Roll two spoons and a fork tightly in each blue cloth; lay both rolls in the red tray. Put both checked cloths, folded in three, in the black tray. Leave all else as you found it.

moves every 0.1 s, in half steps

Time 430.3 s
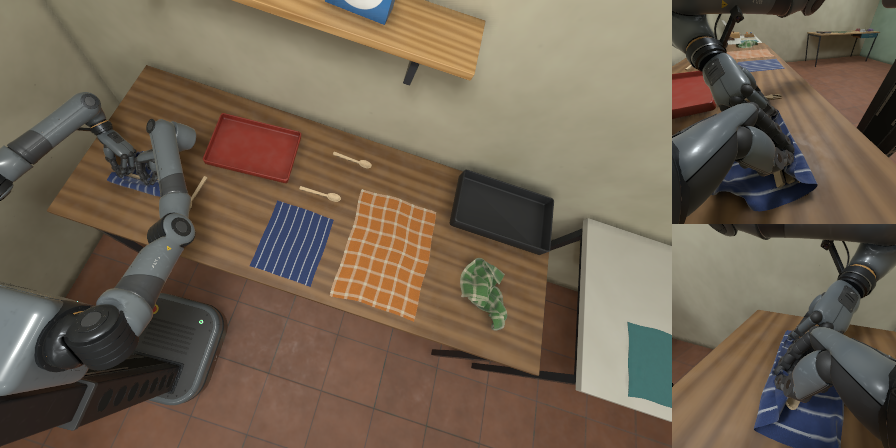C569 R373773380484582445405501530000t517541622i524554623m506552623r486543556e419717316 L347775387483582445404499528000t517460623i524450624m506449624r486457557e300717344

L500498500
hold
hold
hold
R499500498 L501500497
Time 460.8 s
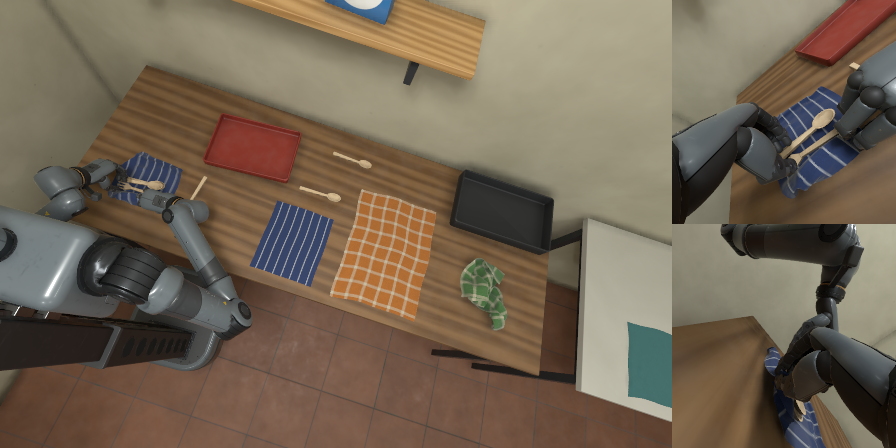C569 R374777361454581535416447513000t517541622i524554623m506552623r486543556e458743265 L352768373500600500471500404019t517471623i525435624m506436625r487460566e279751298

R507500526 B486500500
R505498527 B485500500
R506498529 B485500500
R506500529 B484500500
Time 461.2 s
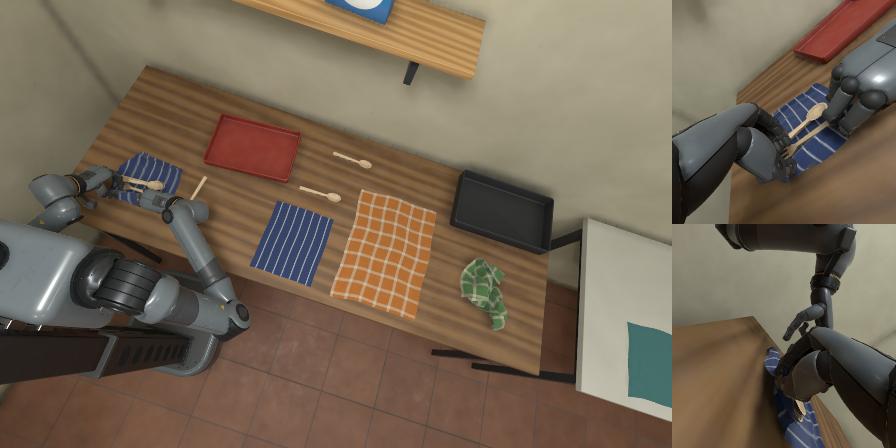C569 R374777361454581535416447512000t517541622i524554623m506552623r486543556e457745264 L350768367500600500471500404019t517471623i525435624m506436625r487459566e277751292

R508500532e492510521 B484500500
R508500532e493508523 B483500500
R507500531 B483500500
R507498531 L500500500 B483500500
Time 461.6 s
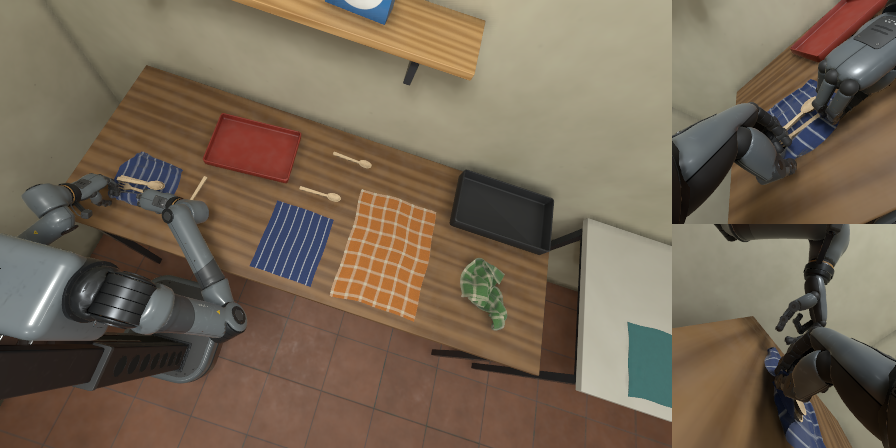C569 R374777360454581535416447513000t517541622i524554623m506552623r486543556e454746263 L348768360500600500471500404019t517471623i525435624m506436625r487460566e275751285

R507498531 B484500500
R507500531 B485500500
R507500531 B485500500
R508500528 B485500500
